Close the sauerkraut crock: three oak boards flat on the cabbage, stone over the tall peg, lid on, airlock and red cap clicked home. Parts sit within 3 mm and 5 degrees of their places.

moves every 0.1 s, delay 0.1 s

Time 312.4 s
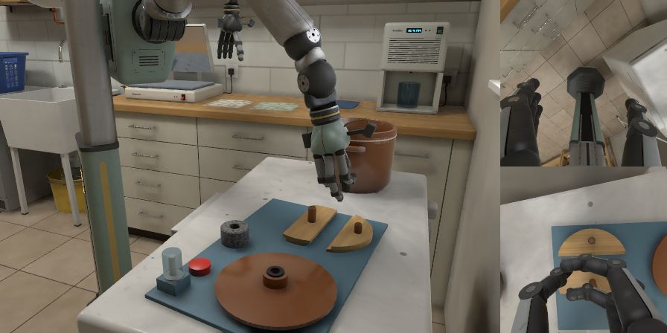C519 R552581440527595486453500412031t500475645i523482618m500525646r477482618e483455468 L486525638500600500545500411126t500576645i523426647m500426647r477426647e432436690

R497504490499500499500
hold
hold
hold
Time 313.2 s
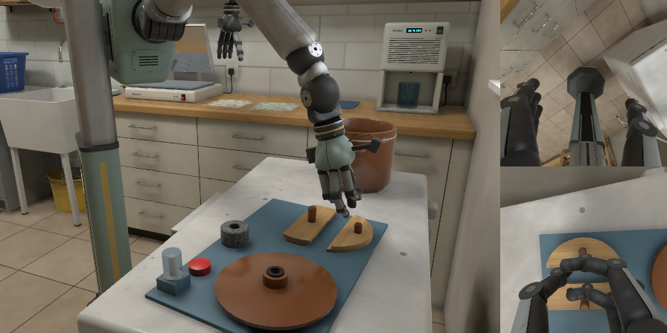C519 R555588434527595485452500412031t500475645i523482618m500525646r477482618e485462466 L486525639500600500545500411126t500576645i523426647m500426647r477426647e432436690

R509517495
R506515497
R502508499
R500501500
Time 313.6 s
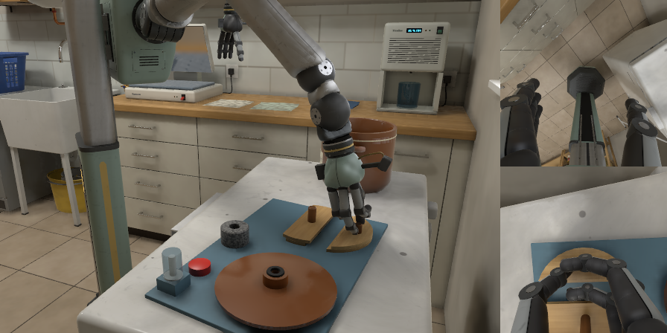C519 R559595432527595485452500412031t500475645i523482618m500525646r477482618e488472464 L486525638500600500545500411126t500576645i523426647m500426647r477426647e432436690

hold
hold
Rt500506501m500497501
Rm500492498
Rt500507500
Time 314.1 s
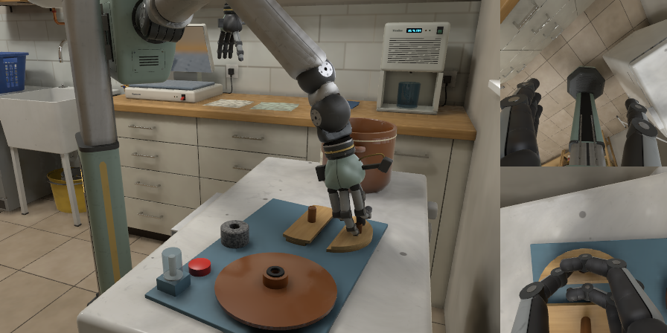C519 R559595432527595485452500412029t500477645i523482618m500524647r477482618e488472464 L486525638500600500545500411126t500576645i523426647m500426647r477426647e432436690

Rt500505500m500492498
Rm500492498
Rm500493498
Rm500493497
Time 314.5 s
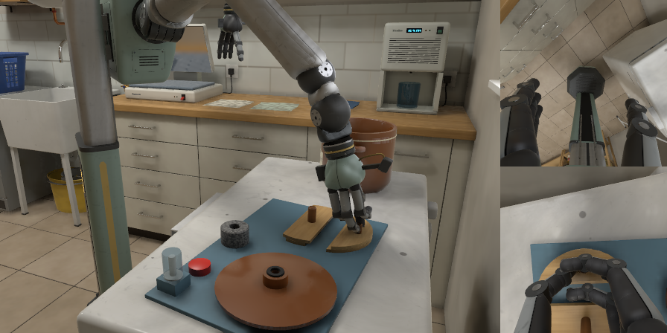C519 R559595432527595485452500412014t500482645i523482618m500514644r477482618e488472464 L486525638500600500545500411126t500576645i523426647m500426647r477426647e432436690

Rt500502499m500493497
Rt500504498m500493497
Rt500506498
Rt500507497
Rt500508497
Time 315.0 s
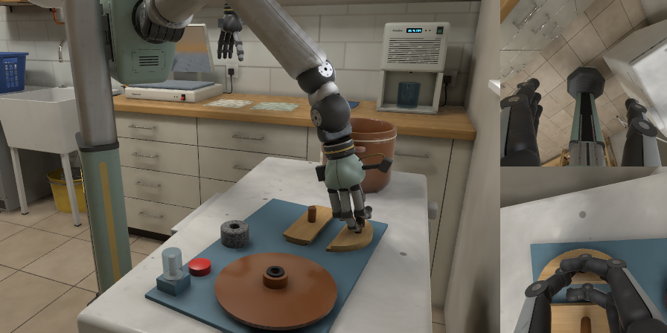C519 R559595432527595485452500412012t500483645i523482618m500512643r477482618e488472464 L486525638500600500545500411126t500576645i523426647m500426647r477426647e432436690

Rt500509497
R498496500
R498492500
R499484501
R499475502
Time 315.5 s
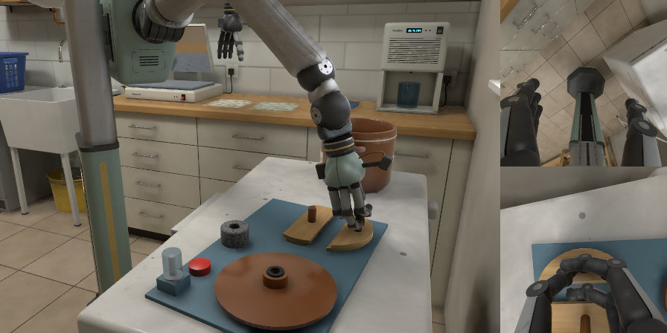C519 R559594432527595485452500412011t500484645i523482618m500514644r477482618e488471464 L486525638500600500545500411126t500576645i523426647m500426647r477426647e432436690

R500465503
R500461506
R503459511500499500500
R504461515500498500500
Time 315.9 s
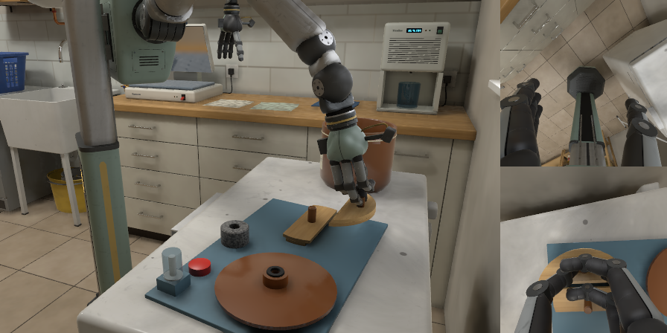C519 R559579434528595485452500412011t500485645i523482618m500514644r477482618e486461467 L486525638500600500545500411126t500576645i523426647m500426647r477426647e432436690

R507464520500498500500
R509467525500498501500
R510469530500498501500e499484510
R511472532500498500500e500486509
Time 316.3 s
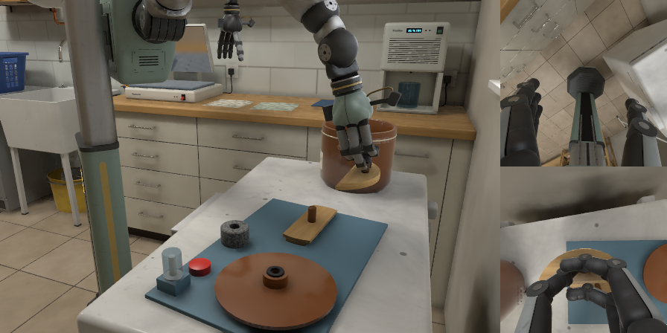C519 R563564444527595486455499411011t500485645i523482618m500514644r477482618e484450472 L486525638500600500545500411126t500576645i523426647m500426647r477426647e432436690

R512476535500498500500e503487512
R512479537500498500500e507489514
R514482540501498500500
R516484543501498500500
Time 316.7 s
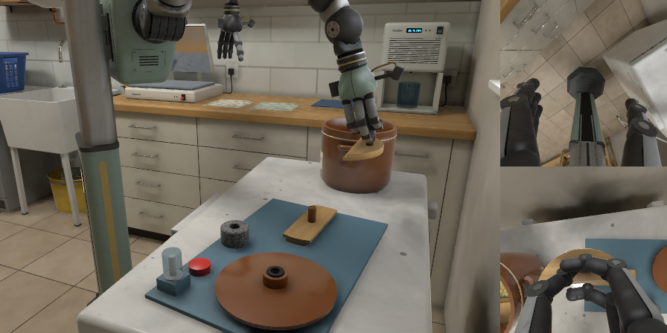C519 R569554459528595486458500409011t500485645i523482618m500514644r477482618e484444477 L486525638500600500545500411126t500576645i523426647m500426647r477426647e432436690

R516488546500497500500
R518490550500497500500
R519494552500497500500
R519497553
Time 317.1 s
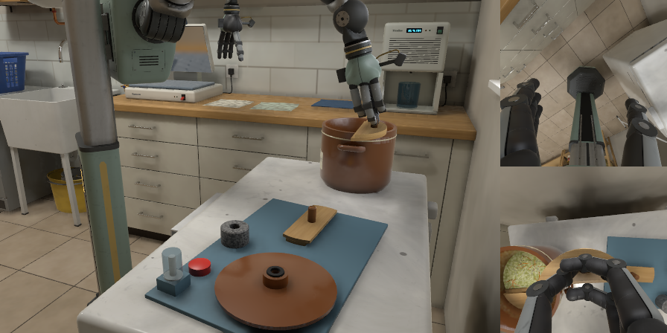C519 R577550480528595488461500408011t500485645i523482618m500514644r477482618e490441484 L486525638500600500545500411126t500576645i523426647m500426647r477426647e432436690

R519498553501497500500e524507518
R518498549e522509516
R515499543500498499500e521511513
R512498537e518509514
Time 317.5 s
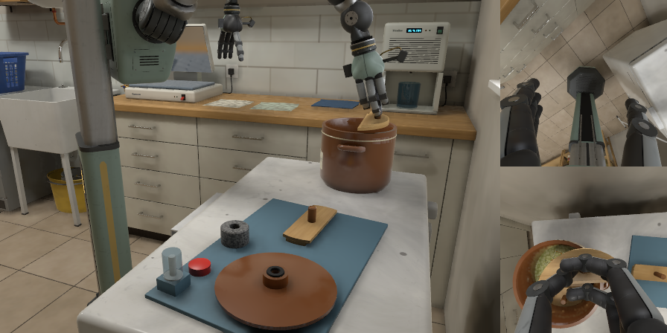C519 R585550503528595489465500406011t500485645i523482618m500514644r477482618e499442493 L486525639500600500545500411126t500576645i523426647m500426647r477426647e432436690

R509498527e514506514
R506498520e511506510
R502498511
hold
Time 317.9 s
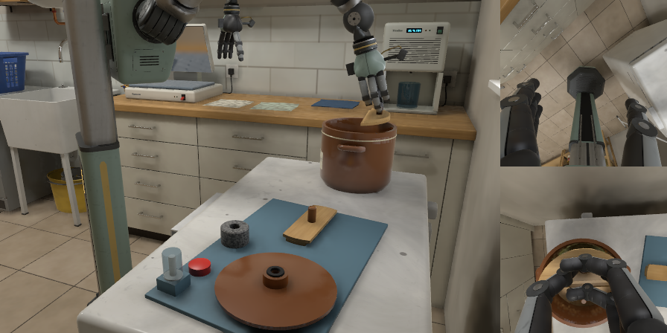C519 R590550514529595489465500406012t500485645i523482618m500514644r477482618e505445498 L486525639500600500545500411126t500576645i523426647m500426647r477426647e432436690

hold
hold
hold
R499506501
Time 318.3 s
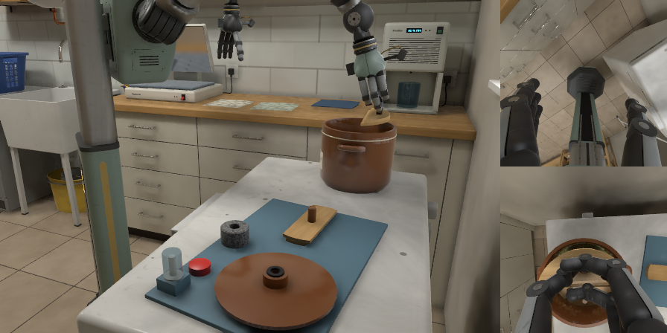C519 R589550514529595489465500406012t500485645i523482618m500514644r477482618e505446498 L486525638500600500545500411126t500576645i523426647m500426647r477426647e432435690

R499514501
R499521500501501500500
R500523500501502500500
R500524499
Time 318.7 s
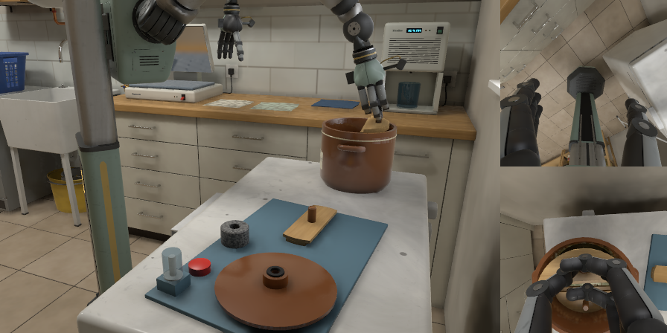C519 R590557514529595489464500407012t500485645i523482618m500514644r477482618e507448498 L486525639500600500545500411126t500576645i523426647m500426647r477426647e432436690

R500523499
R499519499
R499513500
R499506501
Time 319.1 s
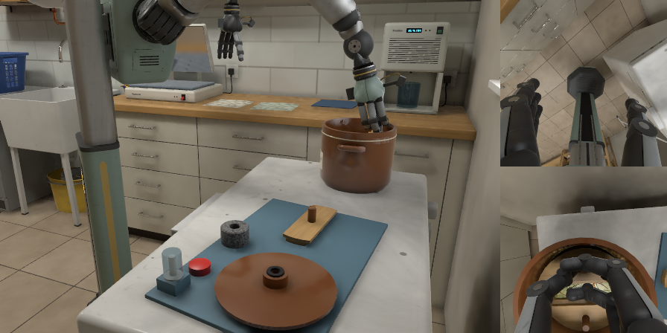C519 R591567513528595489463500407012t500485645i523482618m500514644r477482618e511454498 L486525638500600500545500411126t500576645i523426647m500426647r477426647e432436690

hold
hold
hold
R499499500
R501501499
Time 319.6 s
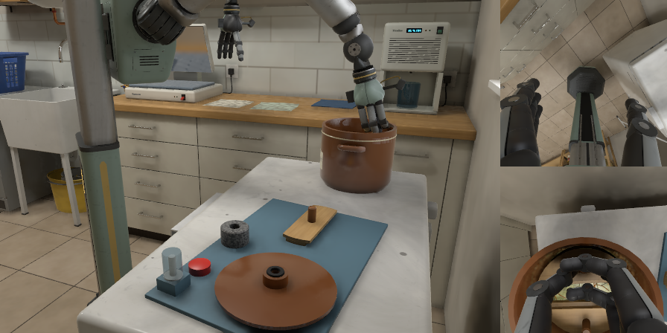C519 R591568513529595489464500407012t500485645i523482618m500514644r477482618e512455499 L486525638500600500545500411126t500576645i523426647m500426647r477426647e432436690

R502503499
R501503500
R499503501
R498503501
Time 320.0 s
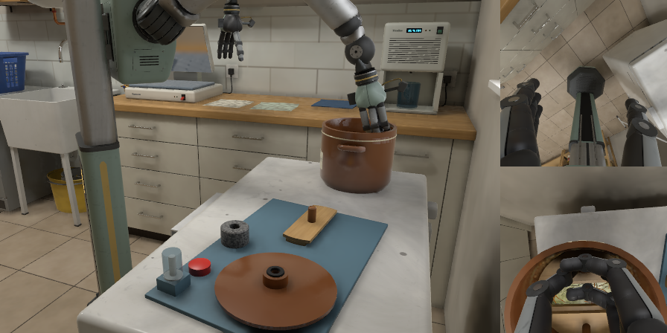C519 R592570513529595489464500407012t500485645i523482618m500514644r477482618e513456499 L486525638500600500545500411126t500576645i523426647m500426647r477426647e432436690

R498502500
R498500500
hold
hold
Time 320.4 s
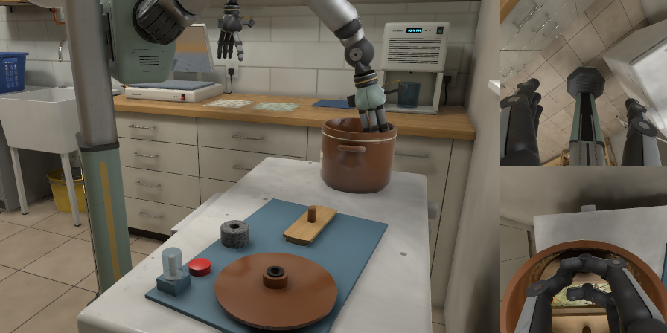C519 R592571513529595489464500407011t500485645i523482618m500514644r477482618e513457499 L486525638500600500545500411126t500576645i523426647m500426647r477426647e432435690

Rt500493500m500503499
Rt500495499
Rt500496498m500503499
Rt500494499m500504500
Rt500495501m500508502
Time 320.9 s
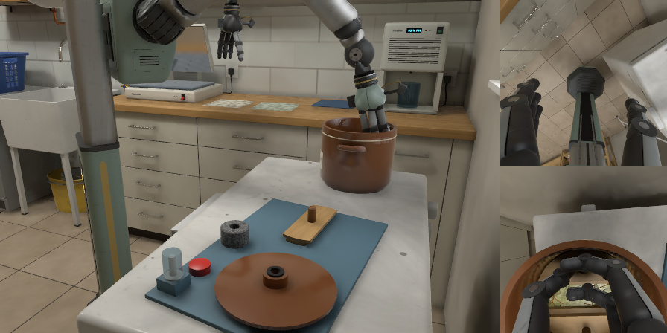C519 R592571513529595489464500407018t500480644i523482618m500516643r477482618e513457499 L486525638500600500545500411126t500576645i523426647m500426647r477426647e432436690

Rm500506502
hold
Rm500502502
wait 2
R498488500m500501501
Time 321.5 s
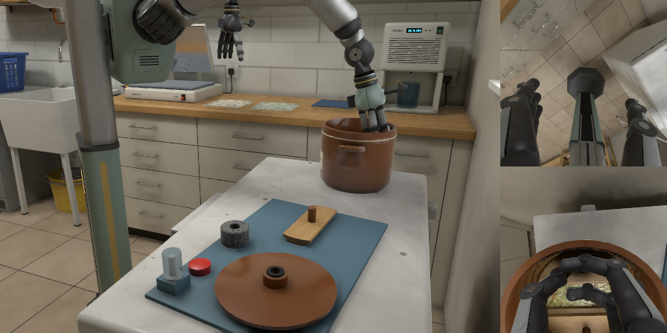C519 R592571513529595489464500407030t500476645i523482618m500524646r477482618e513457499 L486525638500600500545500411126t500576645i523426647m500426647r477426647e432436690

R497476499
R495469496
R491470492
R485474487500501500500
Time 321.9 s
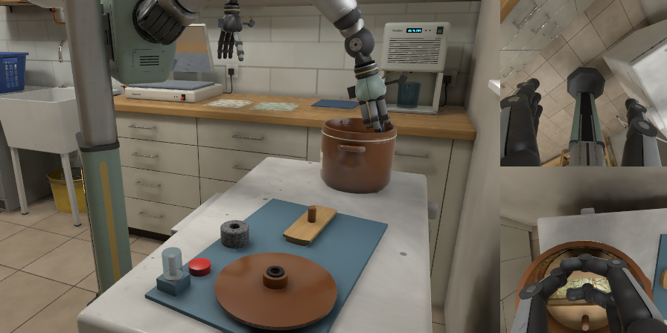C519 R591565513529595489464501407031t500476645i523482618m500525647r477482618e510452498 L486525638500600500545500411126t500576645i523426647m500426647r477426647e432436690

R481480481500502501500
R477486476501503502500
R473490472501505503500e480499476
R471495469502506504500e481502477
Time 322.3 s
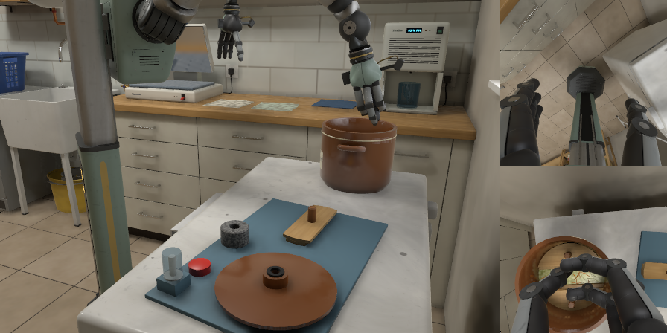C519 R585555506528595489462501408031t500476645i523482618m500525647r477482618e501447490 L486525638500600500545500411126t500576645i523426647m500426647r477426647e432436690

R469500467502507505500e482502479
R467505465502508506500
R465510463503509506500
R463515461503509506500
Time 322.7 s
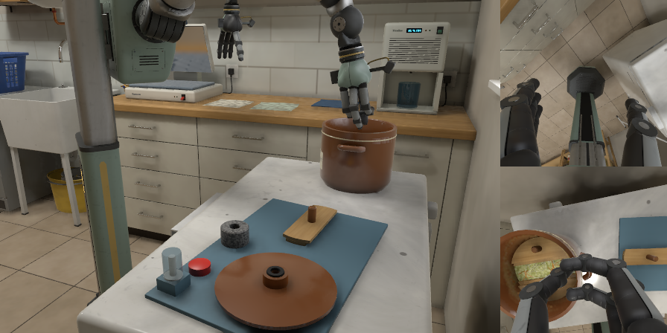C519 R573554491521597490453501412031t500476645i523482618m500525647r477482618e492448479 L486525638500600500545500411126t500576645i523426647m500426647r477426647e432435690

R462519459503510506500
R461523458504510506500
R462524460504510506500
R462524460504510506500
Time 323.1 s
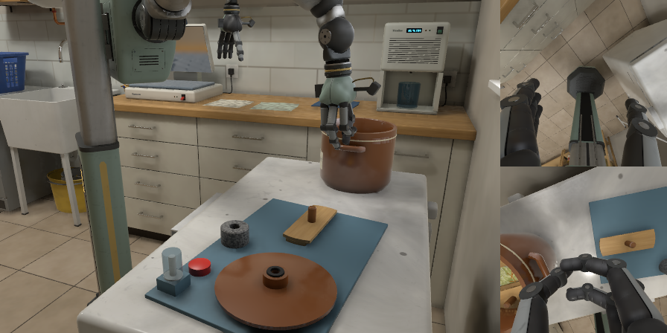C519 R555564471510599494439501420031t500476645i523482618m500525647r477482618e483452470 L486525638500600500545500411126t500576645i523426647m500426647r477426647e432435690

R465523463504509505500
R468521467503507504500
R473517472502505502500
R479512480501503501500
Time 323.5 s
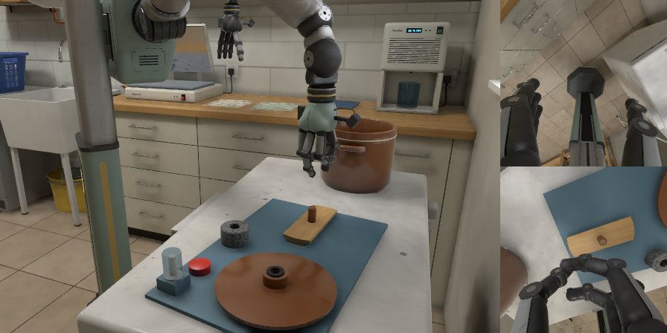C519 R540574455501600499430500429031t500476645i523482618m500525647r477482618e478456465 L486525638500600500545500411126t500576645i523426647m500426647r477426647e432435690

R485507486
R492503493
R497500498
hold
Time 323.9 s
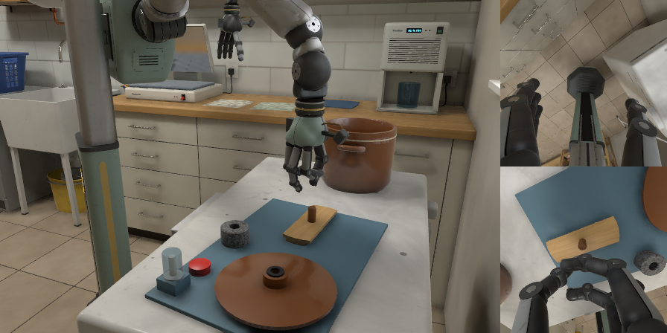C519 R534579448500600500428500431031t500476645i523482618m500525647r477482618e476457464 L486525638500600500545500411126t500576645i523426647m500426647r477426647e432435690

hold
R502508497
R506517494
R506522494500501500500
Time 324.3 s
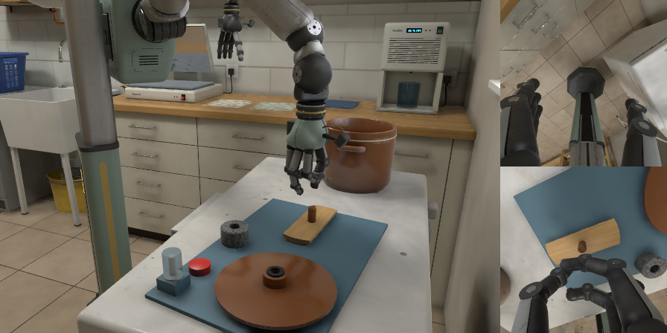C519 R535581447500600500428500431031t500476645i523482618m500525647r477482618e477458463 L486525639500600500545500411126t500576645i523426647m500426647r477426647e432435690

R505522495
R503520497
R500517499
R498509500
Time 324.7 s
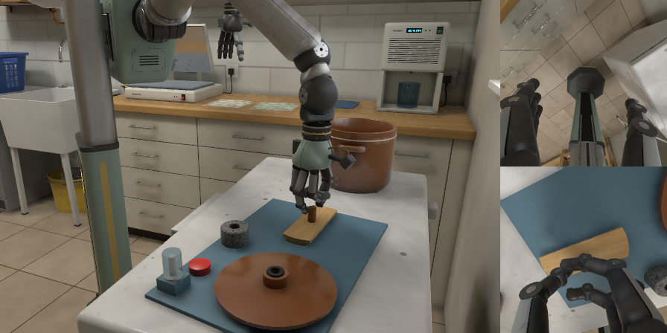C519 R537590445500600500427500432031t500476645i523482618m500525647r477482618e481466462 L486525638500600500545500411126t500576645i523426647m500426647r477426647e432435690

R498502500
hold
R499499501
Rt500507501m500496501
Rt500507500m500492498
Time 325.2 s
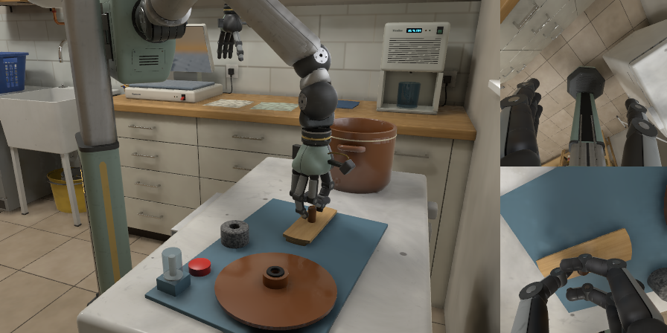C519 R538593445500600500427500432031t500476645i523482618m500525647r477482618e482469461 L486525638500600500545500411126t500576645i523426647m500426647r477426647e432435690

Rt500507500
Rm500492498
Rm500492498
Rm500493497
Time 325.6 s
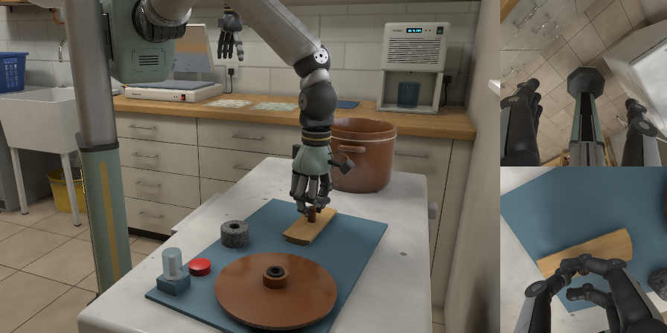C519 R538593445500600500427500432016t500482645i523482618m500516645r477482618e482469461 L486525638500600500545500411126t500576645i523426647m500426647r477426647e432435690

Rt500502500m500493497
Rt500504499m500493497
Rt500505499m500493497
Rt500507498
Rt500508497m500493497
Rt500509497
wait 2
R498496500
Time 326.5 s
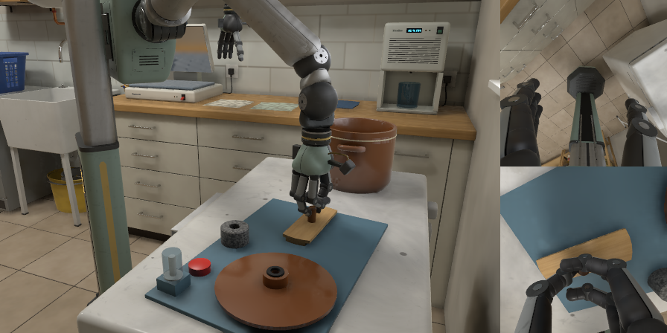C519 R538593445500600500427500432013t500484645i523482618m500515644r477482618e482469461 L486525638500600500545500411126t500576645i523426647m500426647r477426647e432435690

R498492501
R500484502
R501475505
R504464511500499500500
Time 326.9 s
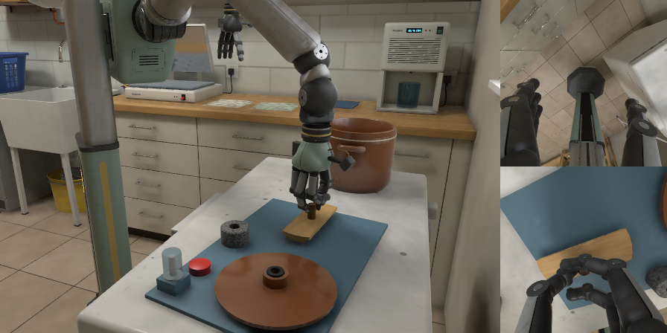C519 R538590445500600500427500432013t500484645i523482618m500515644r477482618e481466462 L486525638500600500545500411126t500576645i523426647m500426647r477426647e432435690

R508457518
R513453523500498500500
R515452527
R514455528500498501500
